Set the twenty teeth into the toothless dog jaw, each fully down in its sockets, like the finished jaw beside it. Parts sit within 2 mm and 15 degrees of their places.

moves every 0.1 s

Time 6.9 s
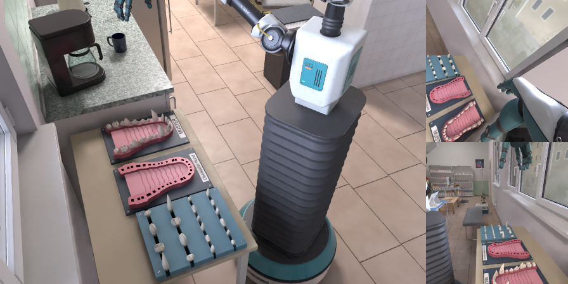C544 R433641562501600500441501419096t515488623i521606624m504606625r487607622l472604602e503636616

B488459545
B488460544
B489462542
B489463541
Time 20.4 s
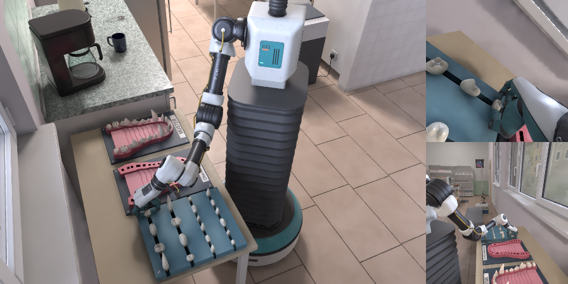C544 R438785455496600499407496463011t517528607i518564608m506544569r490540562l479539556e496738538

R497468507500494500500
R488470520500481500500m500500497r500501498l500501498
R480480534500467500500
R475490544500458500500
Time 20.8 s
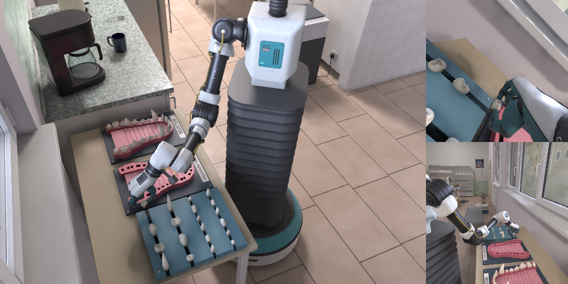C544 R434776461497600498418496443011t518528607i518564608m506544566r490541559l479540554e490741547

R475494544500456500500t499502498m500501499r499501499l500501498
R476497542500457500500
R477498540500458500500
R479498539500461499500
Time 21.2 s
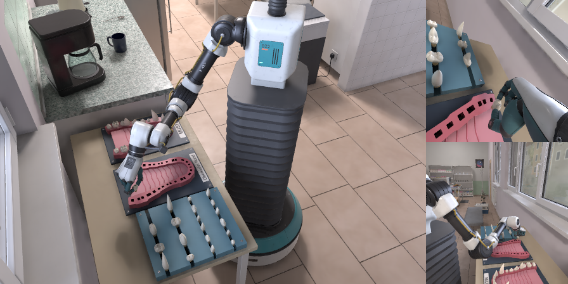C544 R424775477498600497462496408012t517528606i518564608m506545565r490542558l478541552e467738573

R479498538500463499500
R478498537500463499500
R477499537500464500500
R477499537500464500500
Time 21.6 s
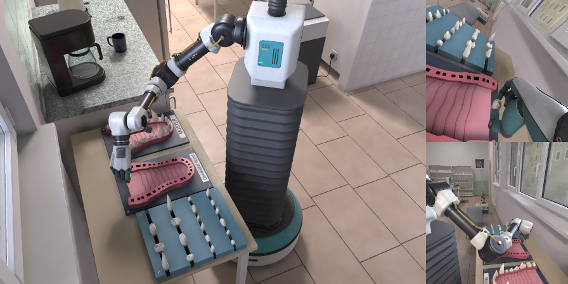C544 R416775491500600497510497401012t517528606i518564608m506545565r490542558l478541552e448721587

R476499538500464500500
R479501533500469499500
R484506527500477499500
R490508518500487499500
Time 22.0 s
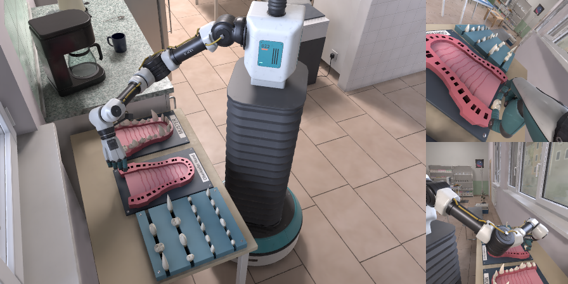C544 R408776504501600497549497413012t517528606i518564608m506545565r490542558l478541552e442712586

R495506510500493500500
R499502504
hold
R501498501
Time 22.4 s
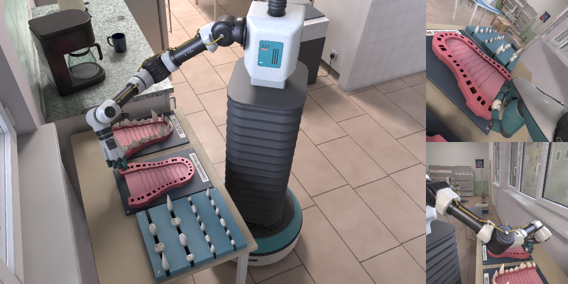C544 R407779507502600497555496416012t517528606i518564608m506545565r490542558l478541552e443713584

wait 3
R501499501
R501500501499501500500
R501501502498501501500
R501503501
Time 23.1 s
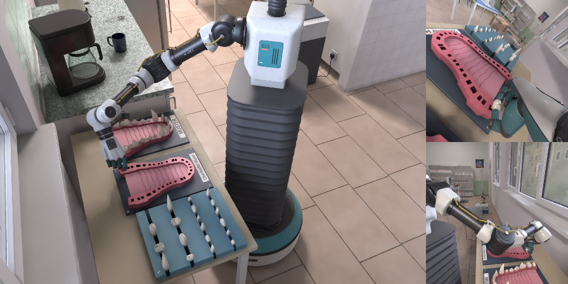C544 R407779507501600495554496416012t517528606i518564608m506545565r490542558l478541552e442713585

R502504501
R502505500
R501504500
R501505500
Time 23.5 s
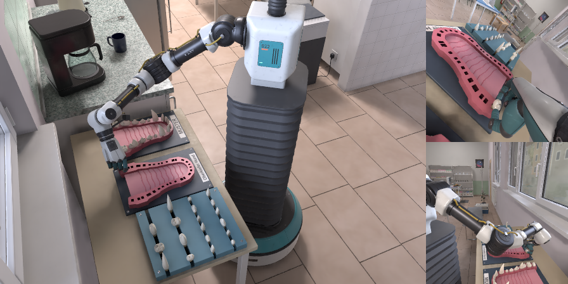C544 R407782507501600495554495416012t517528606i518564608m506545565r490542558l478541552e443714585

R502505500
R502505500
R501504500
R501504500
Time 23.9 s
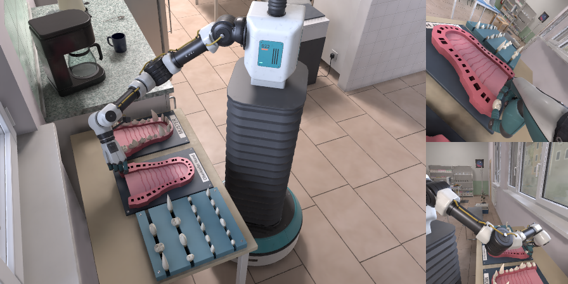C544 R407784507501600495554495416012t517528606i518564608m506545565r490542558l478541552e444715583

hold
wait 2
Rt500501500i500497499
R501498501t500501500i500499500
R501497501t500498500i500502500
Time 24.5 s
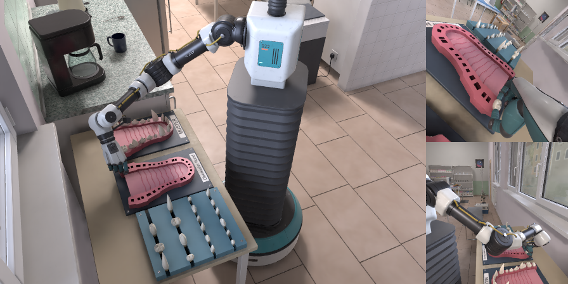C544 R407785507501600495554495416012t517528607i518565608m506545565r490542558l478541552e445716583

Rt500495501i500504500
R501495500t500495500
R501491500500501500500t500498500i500503500m500500502r500500501l500499501
R502479500m500499505r500499504l501498503
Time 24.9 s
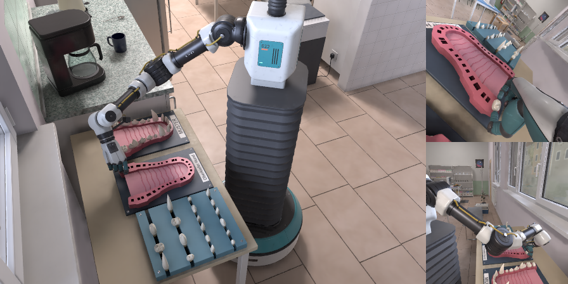C544 R407784507501600495554495416019t517523607i518569608m506545565r490542558l478541552e444715583

R503468498500504500500t499496500i499506500m500499507r500499504l501498503
R510461491500512500500t498493500i498507500r500500504l501499505
R519462482500521500500t499494500i499506499m500500504r500501503
R528470475500525499500r500500502l500500503
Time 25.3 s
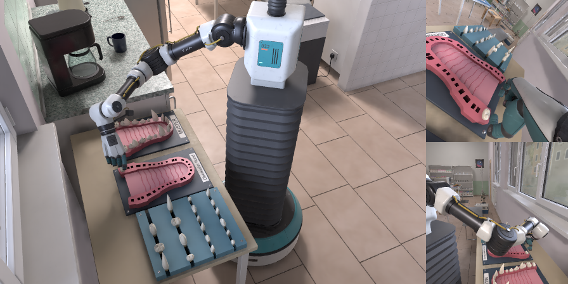C544 R409771504500600496541496409027t516518607i516576608m506544572r490541563l479539557e439706592

R532480470500525499500m500500502r500500502l500500502
R535489466500526499500
R536494463500528499500r500499501
R537496462499529499500r500499501
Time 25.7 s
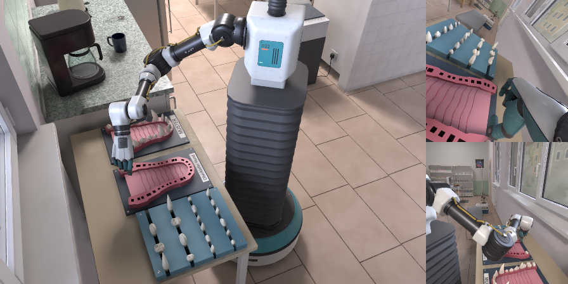C544 R422766492500600496508496400029t516517607i516577607m506543574r490541565l479539559e445715593

R538497461499530500500
R538498460500531500500
R538499460501531500500
R539499459501531500500
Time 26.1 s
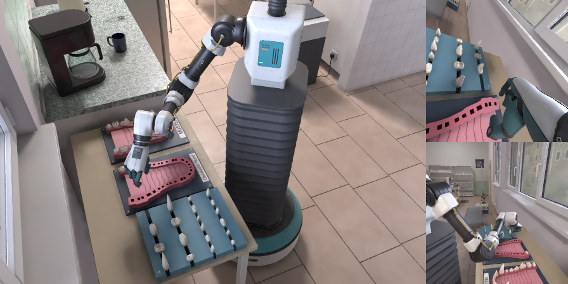C544 R436765476499600496468496405029t516517607i516577607m506543574r490540566l479539559e469739574

R541499458501532501500
R543500457501534500500
R546502454501536500500
R545507455501536500500
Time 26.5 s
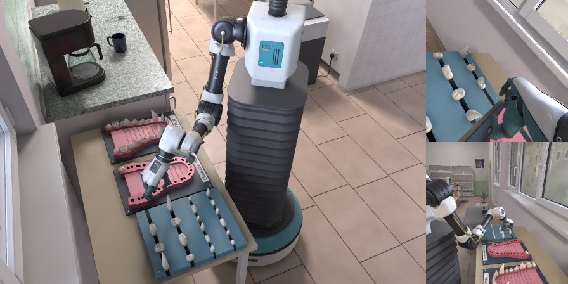C544 R451766459498600497430497429029t516517607i516577607m506543574r490540566l479539559e500744547

R542517458501535501500
R533526468500530501500
R518529483500519501500
R506524495499509500500
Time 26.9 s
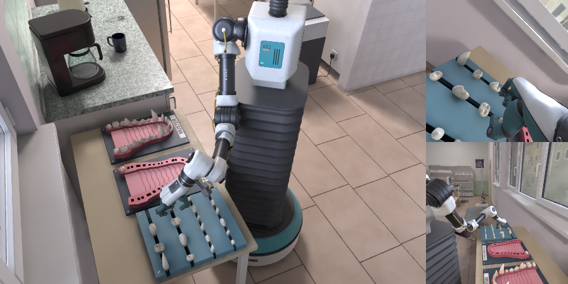C544 R464774446497600499408497461029t516517607i516577607m506543574r490540566l479539559e514736532

R500515501
R500506502
R501501501
hold
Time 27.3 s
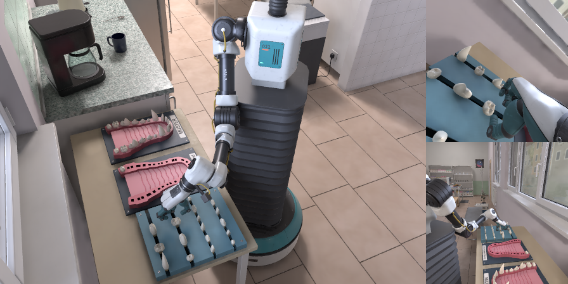C544 R464779446497600498407497463029t516517607i516577607m506543574r490540566l479539559e514736532

hold
hold
hold
R501507501t500502499i500499500
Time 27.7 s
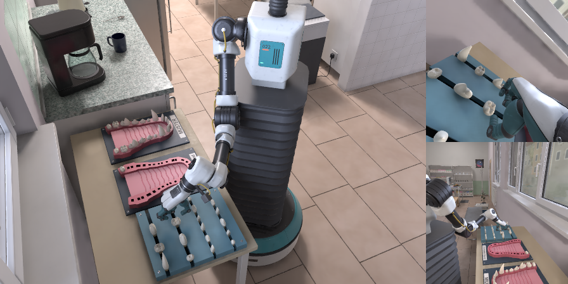C544 R464779446497600498407497463028t516517607i516577607m506543574r490540566l479539559e514736532

R501516501t500504499i500497499m500500498r500500498l500500499
R501519501t500501500i500499500m499500500r500501500l501500500
R500513501t500503500i500497500m500500499r500500499l500500499
R501507501t501504500i500496501m500500501r500500501l500500501
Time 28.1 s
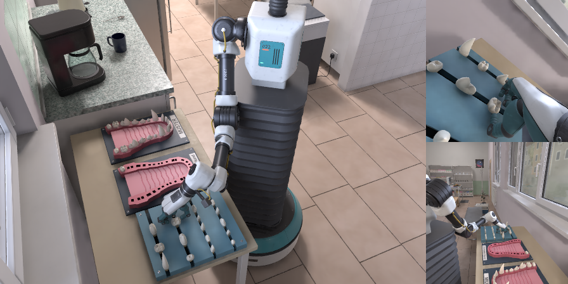C544 R464786446497600498407497463024t516520606i516574607m506544573r490540565l479539559e513737533

R501502501
R501500500i501495500
R501499500t500498500i501495500
Rt500496500i501495500
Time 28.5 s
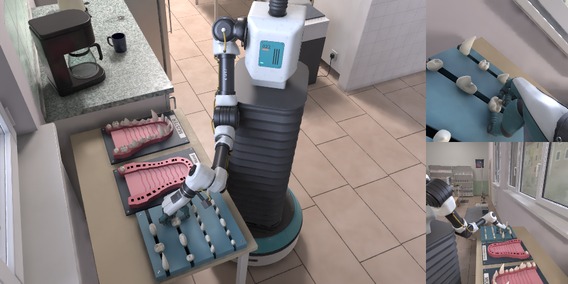C544 R464786446497600498407497463019t517521606i517568608m506543574r490540566l478539560e513737533

Rt500499500i499500500
Rt500503500i500499499m500500499r500500499l501500499
Rt500505499i500498498m500500497r500500497l501500497
Ri500497499
